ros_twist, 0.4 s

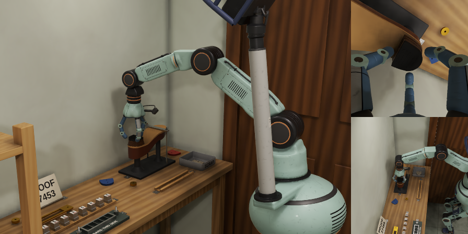R 598 140 174, 1 0 -100, -9 100 0, 62, tips 0 -40 147, 33 19 146, -34 19 147. Camera -815 1439 827, 64 -71 -29, -74 -67 0

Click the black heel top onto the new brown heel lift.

twist: {linear: {x: -0.009, y: -0.003, z: 0.058}, angular: {x: 0.03, y: -0.06, z: 0.00}}
gripper: {position: 0.064}
thumb: {thumb_x: 0.000, thumb_y: 0.003, thumb_z: 0.000}
index: {index_x: 0.000, index_y: 0.000, index_z: 0.000}
middle: {middle_x: 0.000, middle_y: 0.000, middle_z: 0.000}
